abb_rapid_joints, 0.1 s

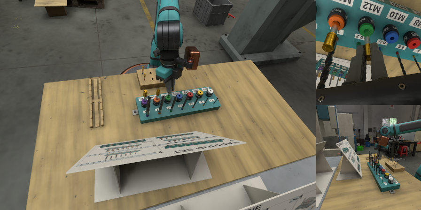R joints 29 -24 124 12 71 -52, 418 -146 117, 24 8 -97, -34 94 0, 9. Camera 751 -438 627, -46 33 -83, 45 89 11
MoveAbsJ [28.6,-24.3,123.9,11.7,70.6,-51.6], vmax, fine, tool0;
g_MoveTo 8.8;

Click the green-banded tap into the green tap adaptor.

MoveAbsJ [28.5,-24.2,124.7,11.6,69.8,-51.7], vmax, fine, tool0;
g_MoveTo 0.0;
